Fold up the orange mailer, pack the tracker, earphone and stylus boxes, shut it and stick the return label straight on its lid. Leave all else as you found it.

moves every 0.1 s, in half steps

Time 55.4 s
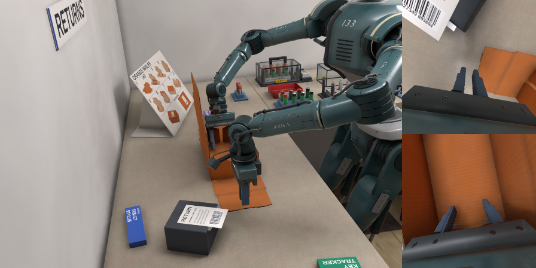C525 R511669571506591459401500486061e549588649 L519657471500600500489500599016e586580445

L509578509
L507576507
L500548504e493514509
L498526500
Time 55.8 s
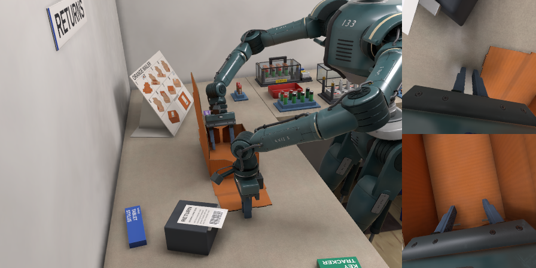C525 R511669571506591459401500486061e549588649 L521670472500600500489500599016e585585447

hold
hold
L497514510
L496512521
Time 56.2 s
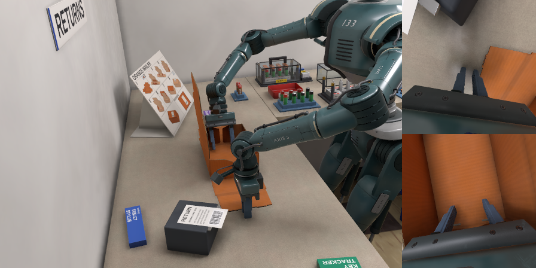C525 R511669571506591458401500486061e549588648 L521670472500600499489501599016e584585447

L495512529
L494510535
hold
L496508519504500500500
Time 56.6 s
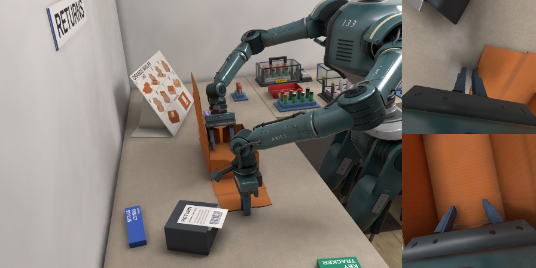C525 R511669571506591459401500486061e549588649 L520670475500600499488501599014e583585448

L496504517510500501500
L496500517518500502500
L496494519528500503500
L496488521537502504500
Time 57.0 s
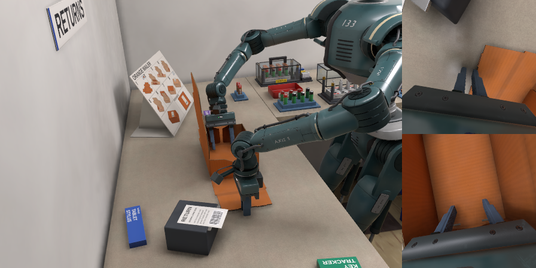C525 R511669571506591459401500486061e549588649 L520669475499600508488492599014e586586446

L495480525541502506500
L493478529543502506500
L492478535543502506500
L492482539541502506500
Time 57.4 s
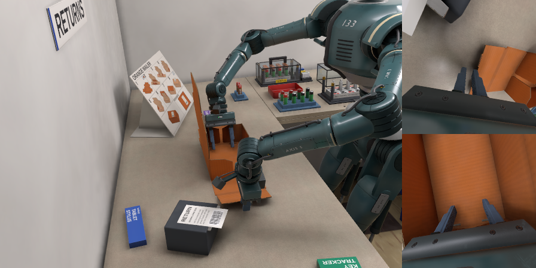C525 R511669571506591459401500486061e549588649 L520665477496594535489465593014e591587443

L493484545541500506500
L491488551539502504500e502516504
L491490547534502502500
L492492539526500503506
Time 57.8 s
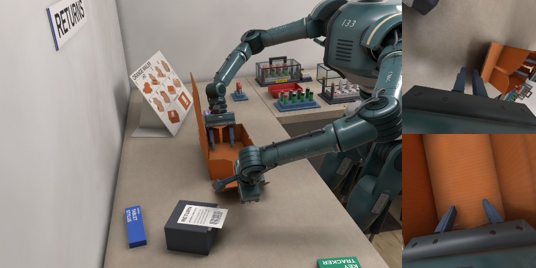C525 R510669571506591459401500486061e549588649 L519661485494581558491441580016e592591443

L494510535515496505500
L493528533505496506513
L493512533505496506500
L496492537505498506518
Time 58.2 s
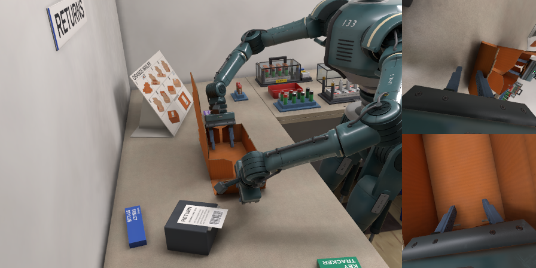C525 R510669572506591459401500486061e549588649 L519662490488576564491435575034e594593443

L494476537507498505500
L493466533511498505520
L492474537515496505500
L492484543517496504509
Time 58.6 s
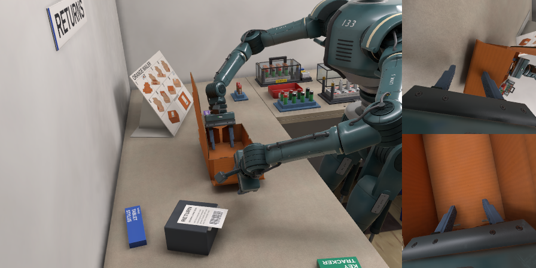C525 R510669572506591459401500486060e549588649 L518656498484570569492429570062e595593442

L491486549515496505500
L489488553511498505492e492502505
L490488555502498504500
L490486557494498501484
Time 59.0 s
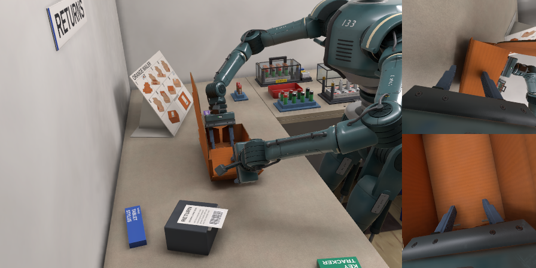C525 R510669572506591459401500486061e549588649 L517653508480564574493424564057e594594443

L490482559486498499500
L491484553482498500500
L493490533486498501500
hold
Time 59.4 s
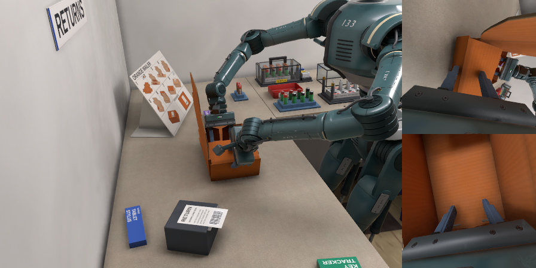C525 R510669572506591459401500486061e549588648 L515649519478572566492431572047e589589445

L498504500
L498504498500500498500
hold
hold
L496508517484498500505
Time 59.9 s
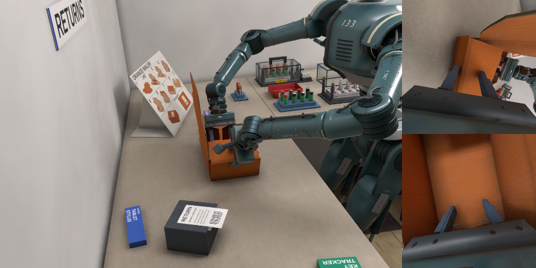C525 R510669572506591459401500486061e549588649 L515649519478572566492432572047e589589445

L495510531468496501506
L495516531462494504500
L496526519462494504495
L497536508462496504500e459480530
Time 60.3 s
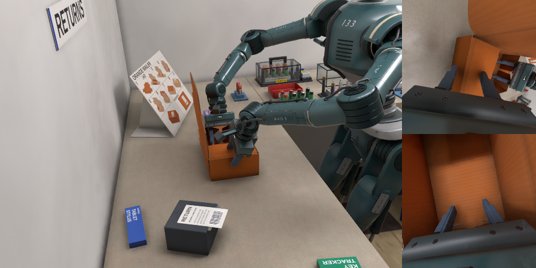C525 R510669572506591459401500486061e549588648 L515651524473585545490451587051e582584449

L498544504460496504490
L500548500460496504500
L500548498460498504495
L498548496460498504500
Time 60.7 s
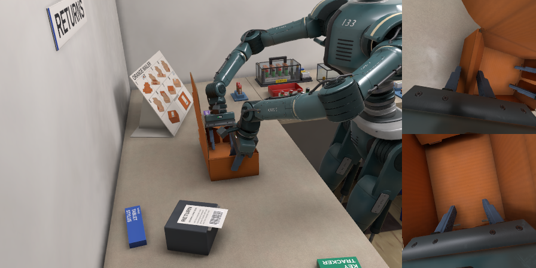C525 R510669572506591459401500486061e549588648 L515660524468593518489478597036e573583457

L497544494462498504471
L497530492472500503500
L497516494486500499500
L499512488492500497500
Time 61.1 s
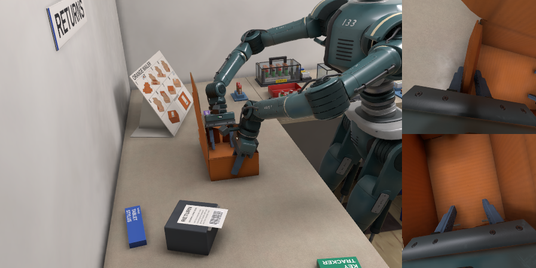C525 R510669572506591459401500486061e549588648 L515664524465594500488496599026e569584463

L500508482492502497500
L500504478e500488496
L500502480
L499502488
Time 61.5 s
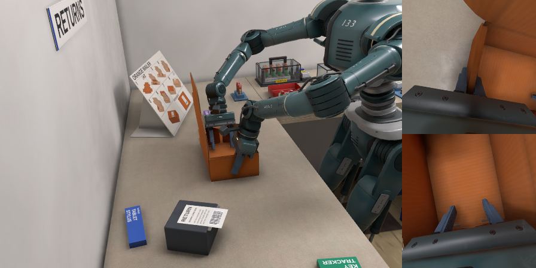C525 R510669571506591459401500486061e549588648 L515663521466594497488499599010e569582463

L497500494
hold
L497500494500500500497
hold
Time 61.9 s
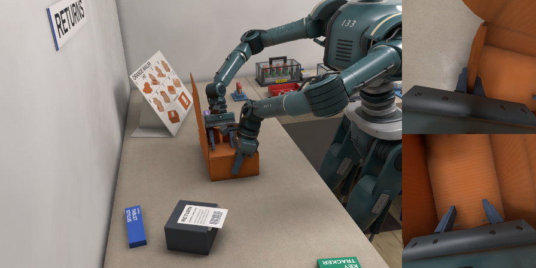C525 R510669571506591459401500486061e549588648 L515663521466594495488501599009e568582463

hold
hold
hold
L498522496
L498540496
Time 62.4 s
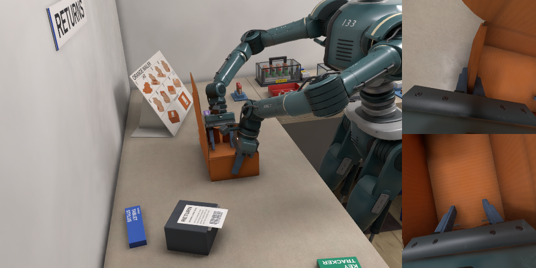C525 R510669571506591459401500486061e549588648 L515663521465594495488501599009e568582463

L498552496
L497560494
L500562496504502496500
L502558496504502496510
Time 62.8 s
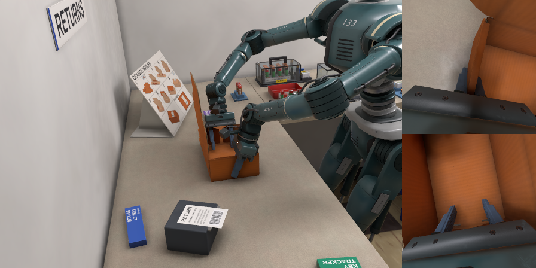C525 R510669571506591458401500486060e549589648 L515666521464593495488501599010e568585464

L502550496504502496505
hold
hold
hold
hold
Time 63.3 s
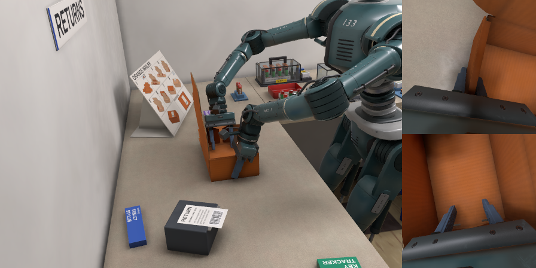C525 R510669571506591458401500486060e549589648 L515667521466594496488500599015e568585464

hold
hold
hold
hold
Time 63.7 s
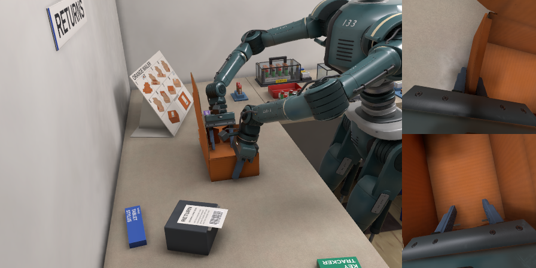C525 R510669571506591458401500486060e549589648 L515668521468595497488499599015e568585464

L495544492
L495548492
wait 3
R501520494
R503514488
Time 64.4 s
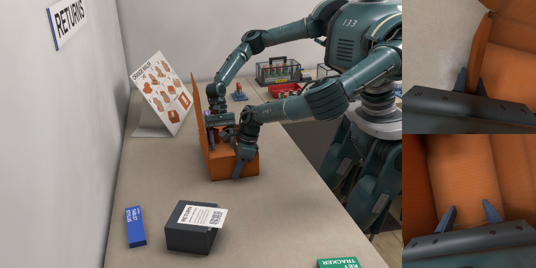C525 R510669571506591459401500486060e549589648 L516668521468595497488499599015e568585464

R504512479
R505504473e495492490
R502474482
R499436488 L495546490499500506493
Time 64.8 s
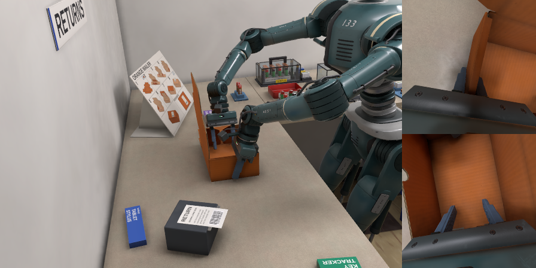C525 R512664568505591458401500486060e548587647 L516668521468595497489499599015e568585464

R494410497 L495536490
R496410498 L495526490
R496410498e500448516 L495516494499500506500
R498416502500502498460e501448514 L493506495e502500498
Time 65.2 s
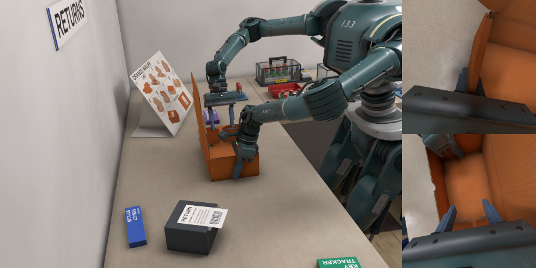C525 R511644568505591458401499487060e548576651 L516668521469595496488500599010e568585464

R494448519504516496460 L494506497501500506497e502496498
R490484537507530493460 L493506495
R489504549509536493466 L497506488
R487504550509538493500 L498506476
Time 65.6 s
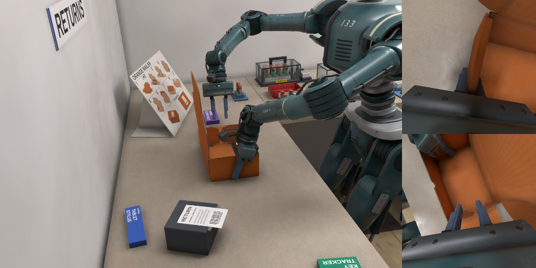C525 R509640576500593462400503508027e550570656 L515667519468595496488500599009e568584463

R489504547509538491500 L500508464
R489504549509538491500 L504508457
R489506549509536493500 L504508459
R489508551509538493500 L503508468
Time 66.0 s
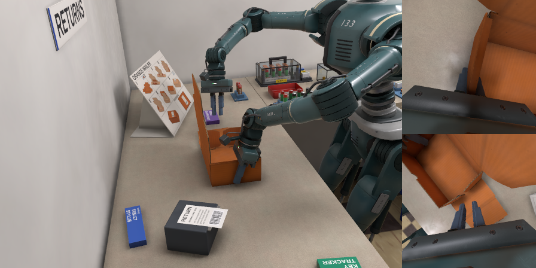C525 R507641586496595469407508536016e552568661 L516667512468595496488500599009e572583458

R491510549509538493500e510488515 L500514480
R489510551509536493500e507488511 L499520490
R489514551509536493500
R489516551509538493500 L497522494
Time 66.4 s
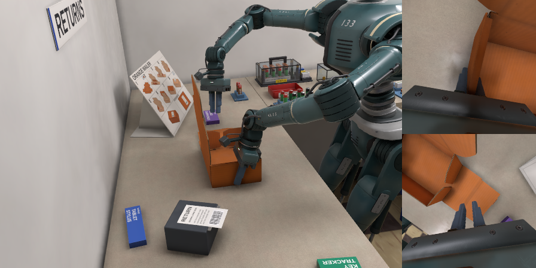C525 R505643598493597477421509561016e554566664 L516668511469595496488500599009e573583457

R491516551509538493500 L499520494499502506500
R491516553509538493500
R491518551509536491500
R491520551509536491500
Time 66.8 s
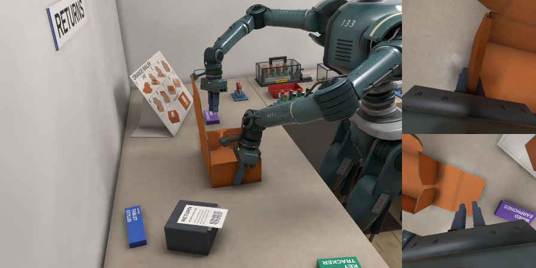C525 R504646609494599486441508581016e556566667 L516668511469595496488500599009e573583458

R491522549509538493500e502500504
R493524545509538493500e500498500
R494526541509536493500e498498496
R496530535511536493500e493506491
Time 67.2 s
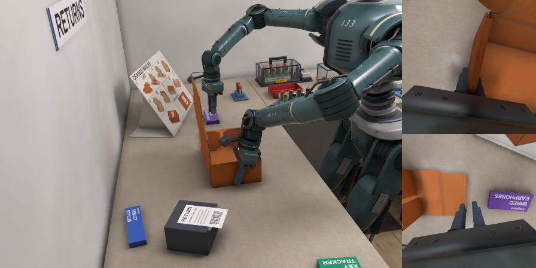C525 R503651619496600494466504594016e557566668 L516668511469595496488500599009e573583458

R495534527509538493500
R498536520509536493500
R497524510506522495500
R498510502
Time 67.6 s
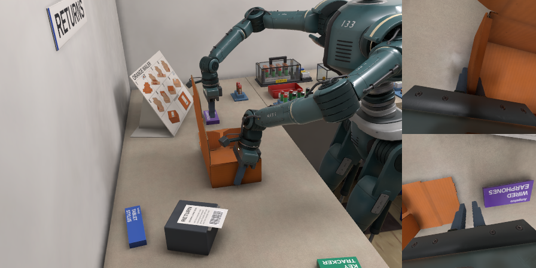C525 R502657622499600500486500599016e555569665 L516668511469595496488500599009e573583458

hold
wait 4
R500500496
hold
hold
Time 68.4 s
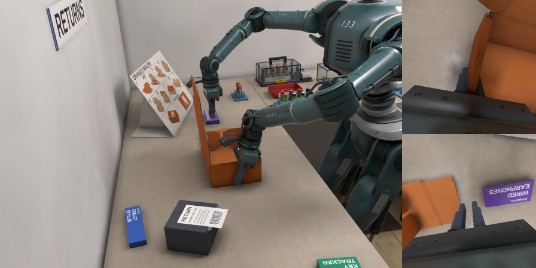C525 R503657622499600500486500599016e555569665 L516668511469595496488500599009e573583458

hold
R493540493
R491576487
R493580489
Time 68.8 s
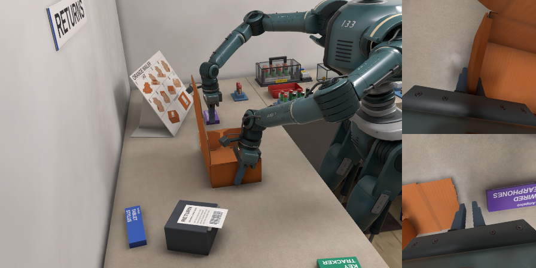C525 R502665621500600500486500599016e553573662 L516668511469595496488500599009e573583458

R496558496500502500500
R498530500e493512487
R498514500
hold
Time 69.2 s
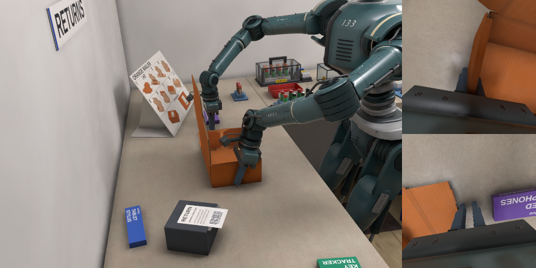C525 R501671620500600500487500599016e552576660 L516667511469595496488500599009e573583458

hold
R501510488
R502506478
R503506470
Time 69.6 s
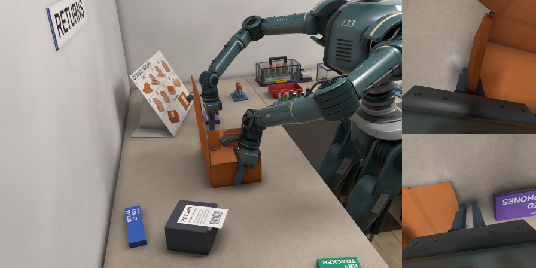C525 R502671619500600500487500599015e551576659 L516668511469595496488500599009e573583458

R503506470 L497520494
R503504476
R504502477
R504500479490498499500
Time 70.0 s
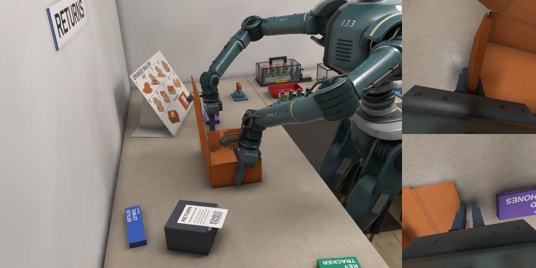C525 R502671617499600501487499599014e551576658 L516668511470595495488501599009e573583458

R502494482482498498500
R502488484471498495500
R502484482463498494500
R504480479459498494500
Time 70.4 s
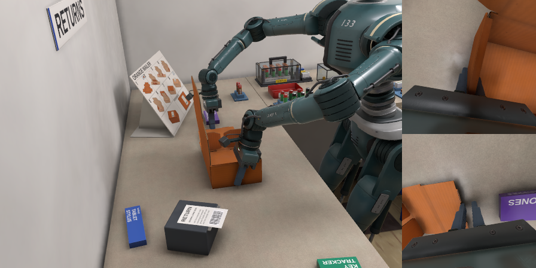C525 R502668616502598481487519597014e554578663 L516668510470595495488501599009e573583457

R503478476459498494500
R505478469459498494500
R504480465459498494500
R506484459461498494500
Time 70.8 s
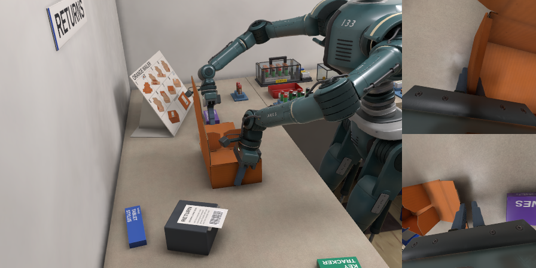C525 R502663613505589455488546588015e559582669 L516668510470595495488501599009e573583457

R507486453463498494500e506522501
R505486455467498495500
R504490461474498497507
R504510465484502502500
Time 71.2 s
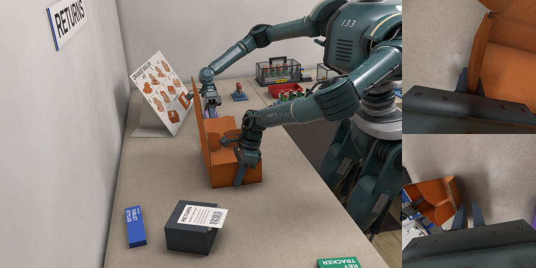C525 R503661605508577437489563577020e560587669 L516668510470595495488501599009e573583457

R505528467494504505519
R505510467496504504500
R506490463494502503517
R503470468490502503500
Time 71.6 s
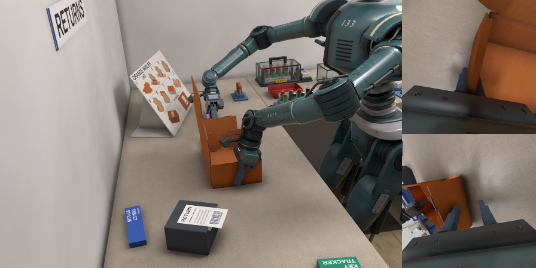C525 R504661599504575434490566574047e561589669 L516668510470595495488501599009e573583457

R503464468488502503519
R504472461484504502500
R503484455482504500509e500504498
R505488451484504500500e497506494
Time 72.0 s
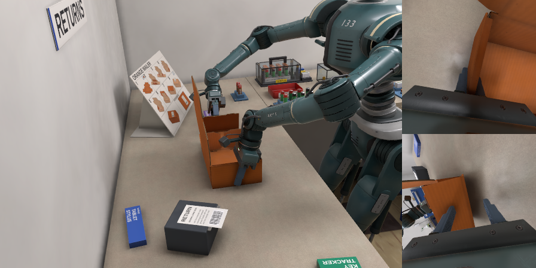C525 R505656591501567425491574566065e562589671 L516668510470595496488501599009e573583457

R506486445490502501492
R506486443498502502500
R506486443507504505485
R506484443515504507500
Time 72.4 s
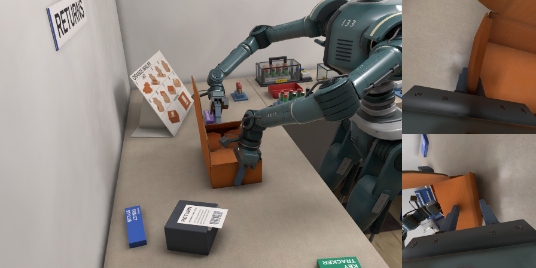C525 R507652579497567426490574567047e560588668 L516668510470595496488501599009e573583457

R507486447519502506500
R504492465514502503500
hold
hold
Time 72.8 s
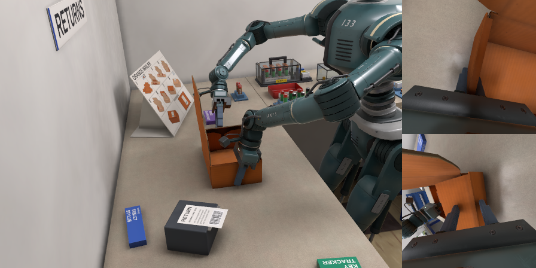C525 R508650573495572431490568572047e556582665 L516668510470595496489501599009e573583457

hold
R500506484515502505505e480464478
R503508470529506511506e463434454
R501514470538506514500e457424436
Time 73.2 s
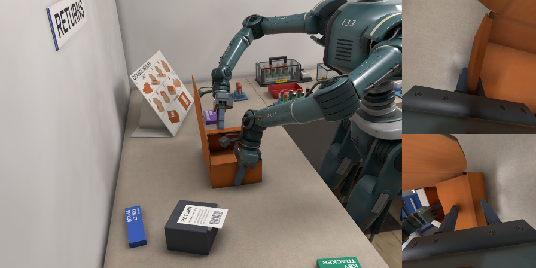C525 R509650570489580442489557581053e552575660 L516668510470595496489501599009e573583457

R500526484538506514495e465434433
R499536494538506514500e474462440
R498540496536506514492e478492444
R498546500536504514500e482514448 Le504514500
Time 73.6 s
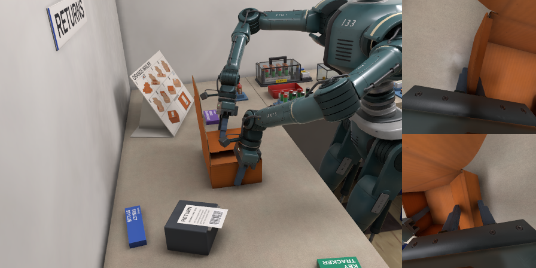C525 R509657568477591465487533594041e546567647 L516668510470595496489501599009e573583457

R496548502538504516495e482520446
R496550504538504516500e481516438
R496542502536502514471e487514435 Le506514497
R496528504525500509500e491514455
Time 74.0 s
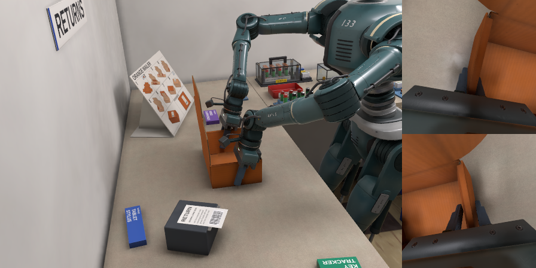C525 R509665569466594490486506599029e542570635 L516668510470595496489501599009e573583457

R497514506515500505500e498514484 Le502508500
R497510512510500501500e500516498
R496508517510500499500e500512504
R496504521
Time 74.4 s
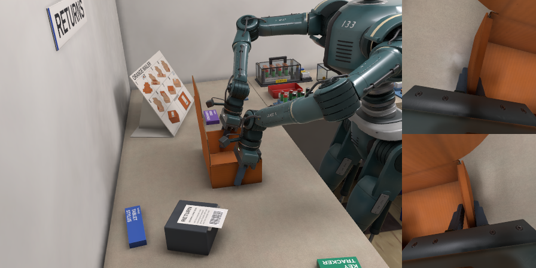C525 R508665570466594492487503599021e542572635 L516668510470595496489501599009e573583457

R496502519508498501500
R495500513
R497500506
hold
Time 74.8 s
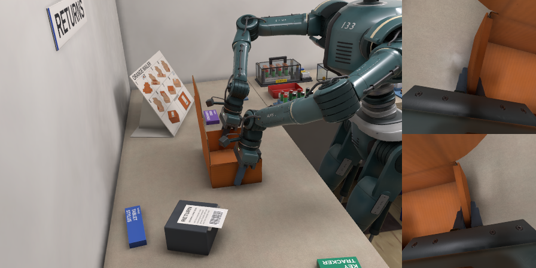C525 R508664571466594495488500599010e542571635 L516668511469595496489501599009e573583457

R496500504502498502497
R496500504500496502497
R494500505500496500500
hold
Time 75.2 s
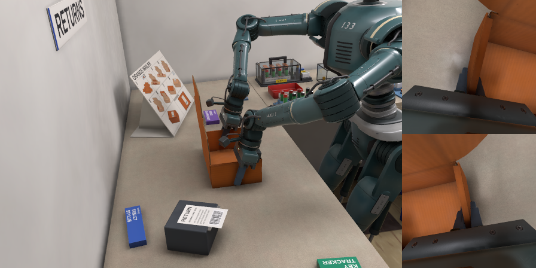C525 R508664571466594496487500599009e542571635 L516668511469595496489501599009e573583457

R496500504
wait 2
R496520504
R496538504
R496550504
